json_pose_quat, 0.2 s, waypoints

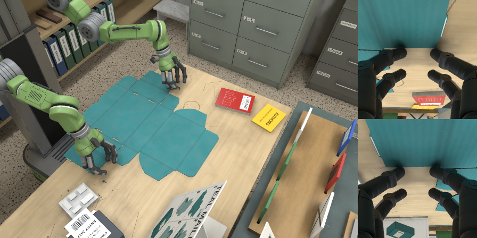R 619 -221 23, 42 0 -91, 1 100 1, 34, tips 19 -25 147, 18 25 147, -18 25 147, -18 -25 146. L 621 256 22, 42 0 -91, 0 100 0, 32, tips 18 25 146, 18 -23 146, -18 -25 146, -18 25 146. Base. Camera 1109 -557 934, -32 55 -77, 85 52 1
{"right": {"position": [0.619, -0.221, 0.023], "rotation": [0.217, 0.005, 0.976, 0.002], "gripper": 0.034, "thumb": [0.019, -0.025, 0.147], "index": [0.018, 0.025, 0.147], "middle": [-0.018, 0.025, 0.147], "ring": [-0.018, -0.025, 0.146]}, "left": {"position": [0.621, 0.256, 0.022], "rotation": [0.213, 0.001, 0.977, 0.000], "gripper": 0.032, "thumb": [0.018, 0.025, 0.146], "index": [0.018, -0.023, 0.146], "middle": [-0.018, -0.025, 0.146], "ring": [-0.018, 0.025, 0.146]}, "base": [0.000, 0.000, 0.000]}

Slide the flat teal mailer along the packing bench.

{"right": {"position": [0.618, -0.221, 0.015], "rotation": [0.210, 0.005, 0.978, 0.001], "gripper": 0.038, "thumb": [0.019, -0.027, 0.147], "index": [0.018, 0.028, 0.148], "ring": [-0.018, -0.025, 0.147]}, "left": {"position": [0.621, 0.256, 0.016], "rotation": [0.207, 0.002, 0.978, 0.001], "gripper": 0.037, "thumb": [0.018, 0.025, 0.147], "index": [0.018, -0.028, 0.148], "middle": [-0.018, -0.025, 0.147]}}
